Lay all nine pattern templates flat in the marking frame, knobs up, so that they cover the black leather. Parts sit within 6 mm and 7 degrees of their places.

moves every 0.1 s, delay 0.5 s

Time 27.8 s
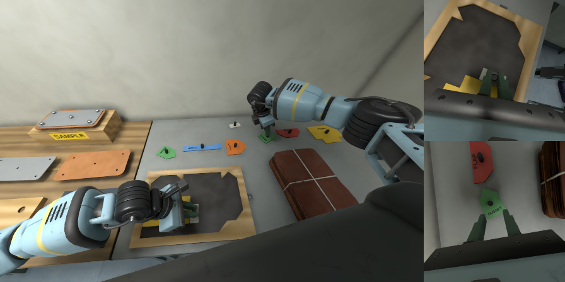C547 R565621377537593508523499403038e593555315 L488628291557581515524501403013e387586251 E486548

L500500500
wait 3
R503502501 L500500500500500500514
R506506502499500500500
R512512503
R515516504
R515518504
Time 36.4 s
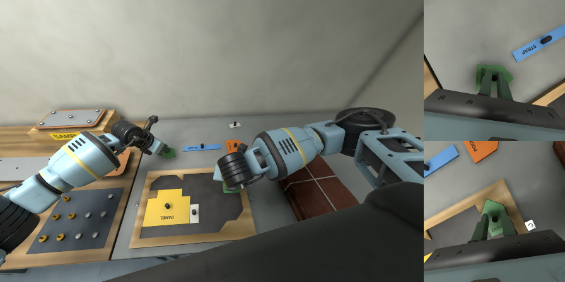C547 R520627319508593536598498481027e588560316 L451627357529587541581500441013e397578267 E486548

R511497553502491500500 L531498458499491500500
R510498553503492500500 L531500458499491500500
R510499553503492500500 L531500458500491500500
R510500553503492500500 L531500457500491500500
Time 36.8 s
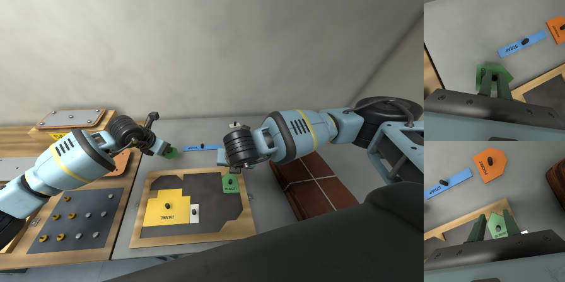C547 R522615333505592539600499490038e596551315 L460616344525586544586500450013e392576264 E486548

R510500553503492500500e498497501 L531500457499491500500
R510500553503492500500 L530500457499491500500
R510501553503492501500 L531500457500491500500e528507512
R509505549502492501500 L531501457500491500500e529495520
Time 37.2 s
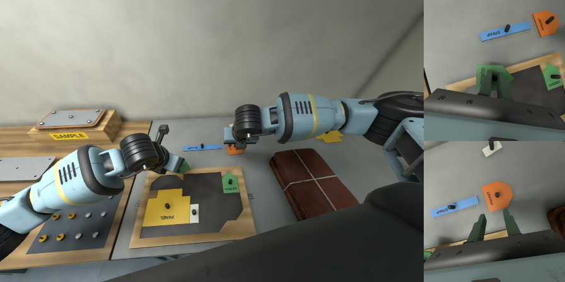C547 R526614353500591541600499501038e599549313 L471615328520587546592500460013e395580264 E486548

R507510541502493500500 L530503459500492500500e532487525
R504515530502495500500 L528507460499492500500e535486524
R502514516502497500500 L521513469499493500500e530487518
R500511505501498500500 L515517479499495500500e522488513
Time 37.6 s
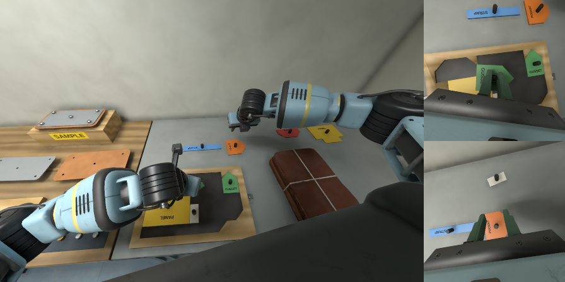C547 R531614379495590544599499514038e597549314 L486615307513587548597500475013e407587267 E486548

R499508500 L507517490e511492508
L502513497500499499500e503495504
L500507500e499497501
hold
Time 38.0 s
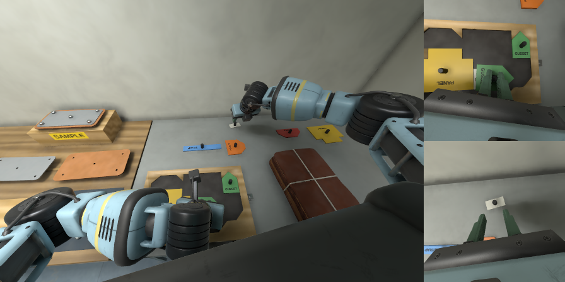C547 R534618394490589545597499523038e592552316 L497617291507587549599500485013e418583275 E486548

hold
hold
hold
L499503500500500501500e500497502
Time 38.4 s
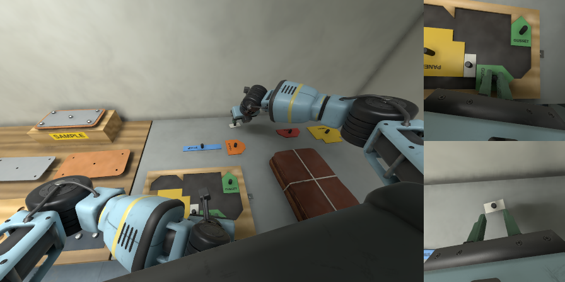C547 R534621395489588546597499525038e591553316 L501623286505587549599500490013e424579279 E486548

L498507500500501501500e499494503
L498508500e499493503
L499506500e500493503
L500505499e502493504
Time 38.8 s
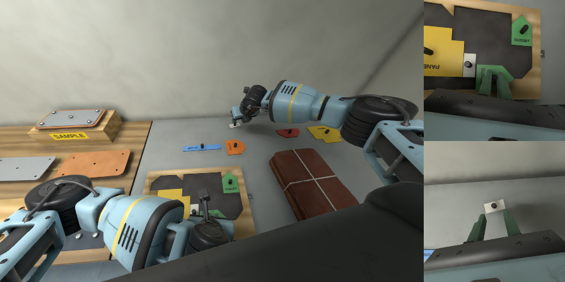C547 R534621395489588546597499524038e591553316 L501624286506587550599499490013e424579279 E486548

L500504498e503493504
L500503498e503492504
L500502499e503492503
hold
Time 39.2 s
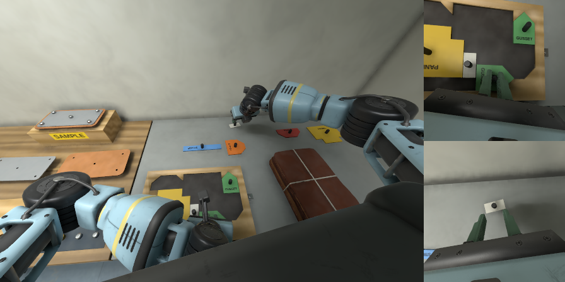C547 R534621395489588546597499524038e591553316 L500627286505587550599500489013e424577280 E486548

hold
hold
hold
R500502503 L500501500500500500514
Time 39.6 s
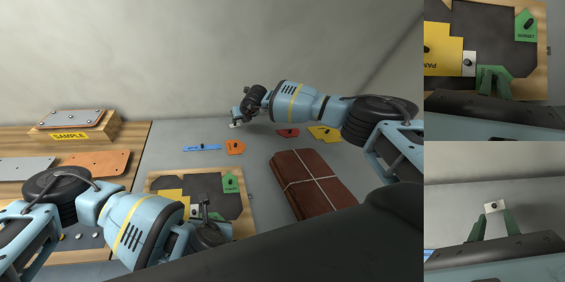C547 R534621395489588546597499524038e591553316 L501628285505587550599500489013e425574282 E486548

R499506506
R497512511
R496517515499500500500
R496519514
R498516511500500500492
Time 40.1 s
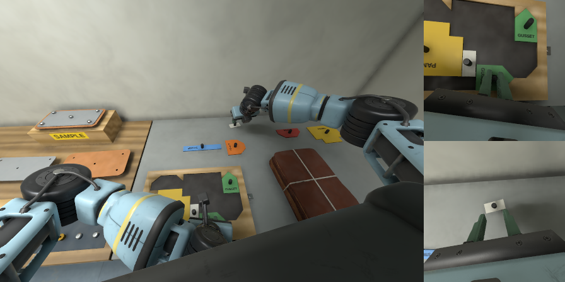C547 R534621395489588546597499524038e591554316 L501628285505587549599500489013e425573282 E486548

R499512507
R499508505
hold
hold
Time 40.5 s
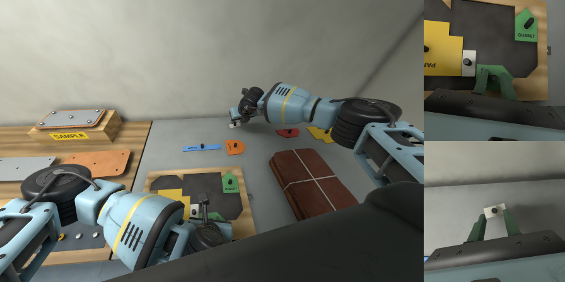C547 R533626400489589545597499525038e585557317 L500629285505587549599500489027e425573282 E486548

hold
R500500500500500500470
hold
hold
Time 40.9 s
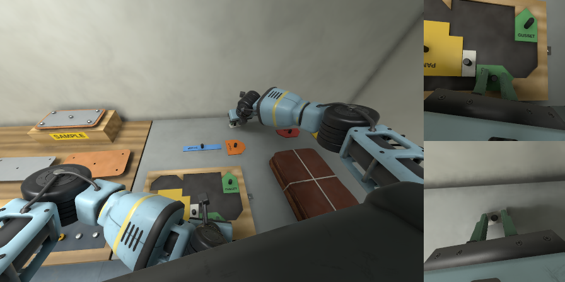C547 R532632403489589545597499525030e579560318 L500629285505587549599500489027e425573282 E486548

hold
hold
hold
R500495500 L500494500
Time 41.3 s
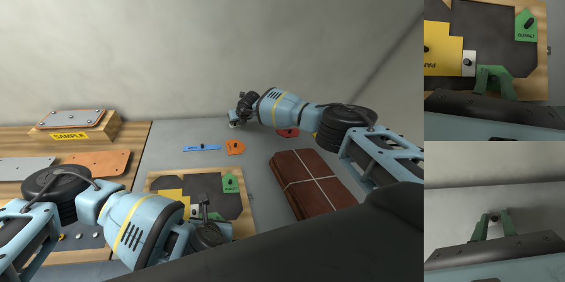C547 R532632403489589545597499525021e579560318 L500629285505587549599500489027e425573282 E486548

R500487498 L500487500
R498476492500501500500 L499475501e502482507
R495470483 L496464503501499500511e502466511
R490473469500502500500 L488459510501498500500e490462508
R487479457500503500500 L478461518501497500500e475467501
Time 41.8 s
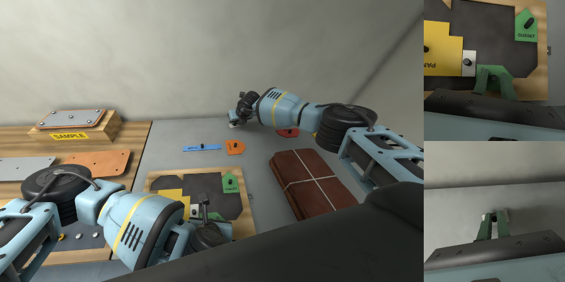C547 R532632403489589545597499525013e579560318 L500628285505587549599500489027e425573282 E486548

R484489450499503500500 L467471525501497500500e461475493
R483494449499503500500 L460480530501497500500e454481486
R483498449499503500500 L458490532501497500500e453487481
R484500448499503500500 L457495533502497500500e455489478
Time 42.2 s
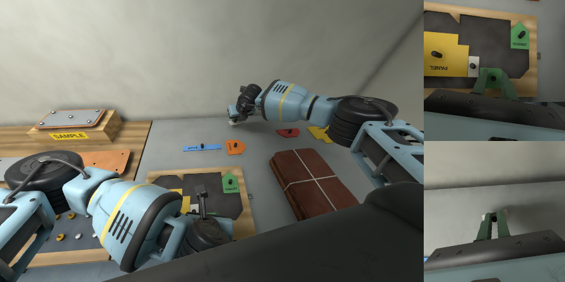C547 R531621398490588546597499523013e584555318 L499616286505586550600500490036e425565285 E486548

R483501448499503500500 L456498533502497500500e458490476
R483502448499503500500 L456500532502497500500e463493475
R483502448500503500500 L456500533502496500500e467494475
R483501448500503500500 L457500533501497500500
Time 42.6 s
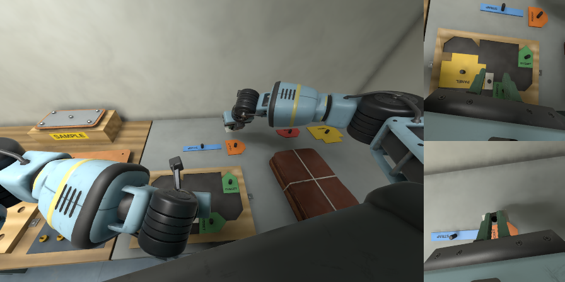C547 R524616377492588546598499519013e593551316 L485605297503586552600500494038e410554283 E486548

R483501448499503500500e484503505 L457500533501497500500
R484501449499503500500e480503506 L456500533502497500500
R483500449500503499500 L457500532502497501500
R483501448500503499500 L459501531501497501500
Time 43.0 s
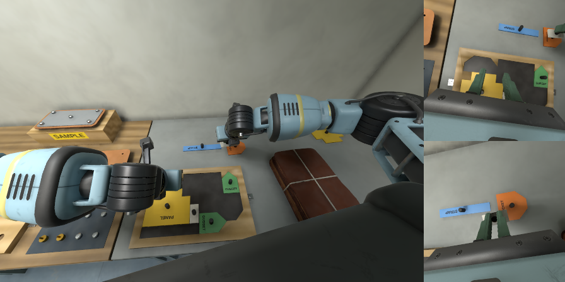C547 R517616355494588546599499514013e594551315 L466604311501584554600500499038e392549272 E486548

R484501449499503500500 L465499527501497500500
R484502449499503500500e463512503 L471500521e493497491
R484504450500503500500e458511502 L481500514501499500500e496497495
R485507452500503500500e453502502 L488500509e498498498
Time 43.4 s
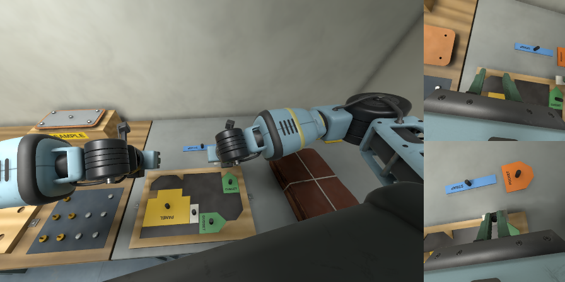C547 R510616333496588547600499510013e588552317 L447604325498583556600500504038e381548262 E486548

R488514462e457494501
R492518475e468497498
R496517488499501500500e485504498 L501499500
R500513496
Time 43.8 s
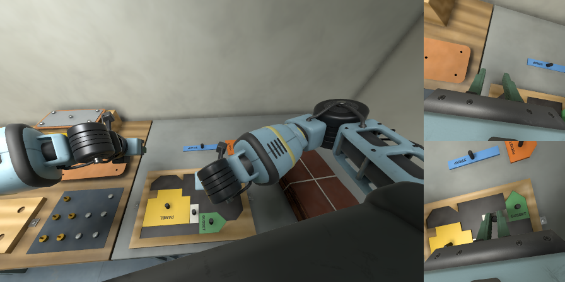C547 R503617311498588547600499506013e574558319 L433604336496583556600500507038e376547257 E486548

R500507500
L500500500
hold
hold
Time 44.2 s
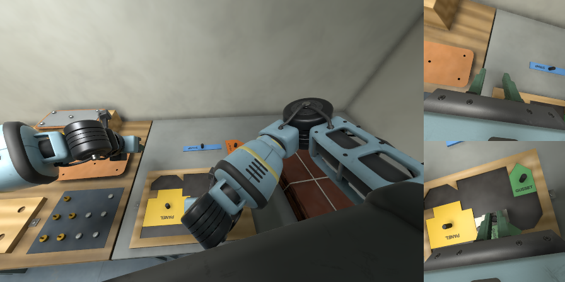C547 R498623296500588547600499503013e557558319 L431604338496582557600500507038e376546257 E486548

hold
R500503501
R500506501
R500507501
R500506500
